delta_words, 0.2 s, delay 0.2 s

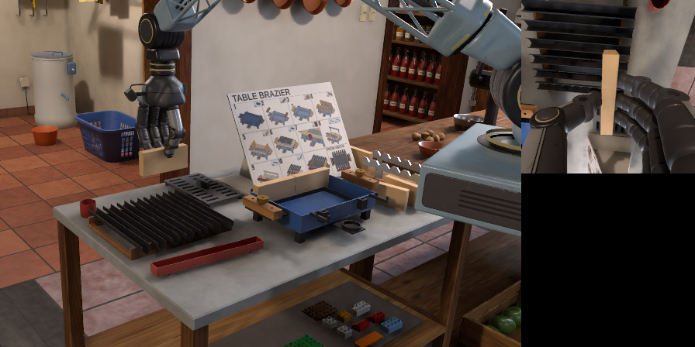R -213 426 1373, 3 100 -4, -67 4 74, 15, tips 0 -19 175, 30 18 178, 0 18 178, -30 19 178. Base. Camera 599, 2 33 94, 100 -5 0

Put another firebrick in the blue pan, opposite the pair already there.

R right 104 up 8 near 25 tipright 1 close 14t500518492i500489496m500490497r500489496
